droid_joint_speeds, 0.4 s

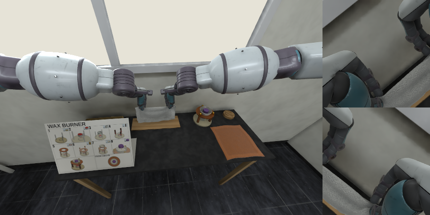R joints 124 46 -116 123 56 -60 79, 645 -101 266, 0 0 -100, 99 16 0, 3, tips 22 51 151, 30 74 154, 6 73 153. L joints 120 42 -112 122 55 -65 82, 643 64 268, 0 1 -100, -99 16 0, 0, tips 23 -51 151, 30 -71 154, 6 -69 153. Torso joints 529. Base. Head -5 42. Camera 161 -7 692, 74 -6 -67, -9 -100 0

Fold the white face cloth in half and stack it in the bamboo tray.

[0.02, -0.06, 0.02, -0.17, 0.09, 0.06, -0.12, 1.00, 0.000, 0.000, 0.000, 0.000, 0.000, 0.000, 0.000, 0.000, 0.000, 0.02, -0.04, 0.01, -0.17, 0.08, 0.07, -0.13, 1.00, 0.000, 0.000, 0.000, 0.000, 0.000, 0.000, 0.000, 0.000, 0.000, -0.005, 0.000, 0.000, 0.000, 0.00, 0.00]
